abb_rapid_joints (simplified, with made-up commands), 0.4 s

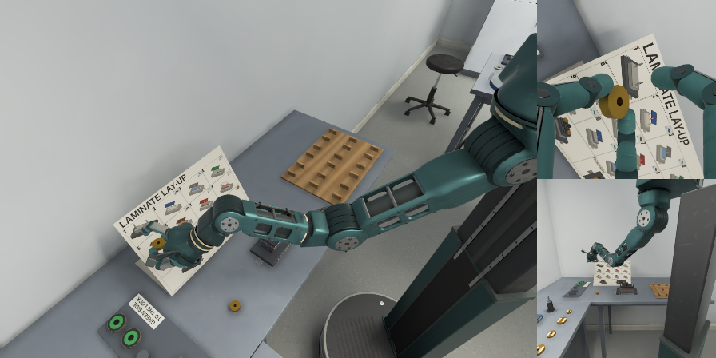R joints 1 46 68 15 -66 70, 797 -44 291, 77 -43 -47, -22 -87 44, 39, tips 0 -22 152, 29 17 153, -25 14 156. Torso joints 841. Base. Camera 547 386 934, -5 -69 -72, -100 8 -1
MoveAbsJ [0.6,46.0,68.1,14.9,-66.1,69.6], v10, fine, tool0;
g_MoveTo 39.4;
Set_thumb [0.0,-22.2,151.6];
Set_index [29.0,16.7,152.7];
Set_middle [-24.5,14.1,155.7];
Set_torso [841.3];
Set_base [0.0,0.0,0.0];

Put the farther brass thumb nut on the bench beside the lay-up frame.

MoveAbsJ [-0.6,30.2,83.8,12.8,-65.5,71.8], v300, fine, tool0;
g_MoveTo 24.7;
Set_thumb [0.0,-17.2,149.6];
Set_index [29.6,17.0,152.8];
Set_middle [-18.4,11.1,153.9];
